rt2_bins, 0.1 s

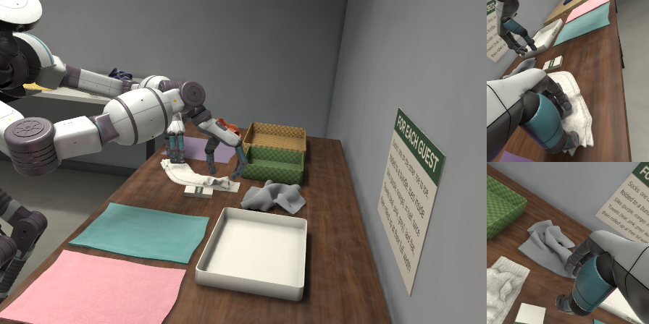R 951 -120 902, 3 0 -100, 100 -7 3, 49, tips 21 23 153, 30 93 154, 6 93 154. L 711 139 835, 1 -2 -100, -54 84 -2, 44, tips 21 -26 153, 29 -90 154, 6 -90 154. Base. Camera 1146 -1434 1402, -10 94 -33, 99 14 9

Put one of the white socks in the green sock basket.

0 128 128 128 128 128 128 149 128 128 128 128 128 128 128 128 128 128 128 126 128 128 128 160 128 128 128 128 128 128 128 128 128 128 128 128
